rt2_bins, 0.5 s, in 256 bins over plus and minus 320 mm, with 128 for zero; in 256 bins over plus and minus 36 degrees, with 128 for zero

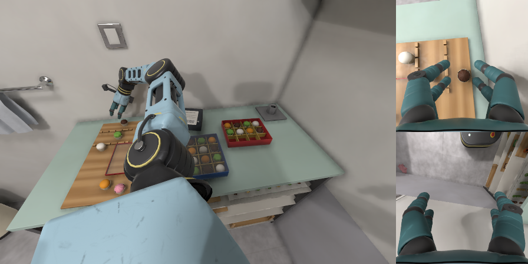R 483 -203 244, 0 0 -100, 0 100 0, 112, tips 19 -66 131, 19 66 131, -19 66 131, -19 -66 131. L -99 807 103, -52 15 -84, 31 95 -2, 42, tips 19 29 131, 19 -29 131, -19 -30 132, -19 29 131. Base. Head 70 44. Camera 80 79 559, 25 67 -70, 94 -35 0

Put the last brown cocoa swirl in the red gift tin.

0 128 128 128 128 128 128 0 128 128 128 128 128 128 128 128 128 128 128 128 127 128 126 128 127 127 159 128 128 128 128 128 128 128 128 128 128 128 128 128 128 128 128 128
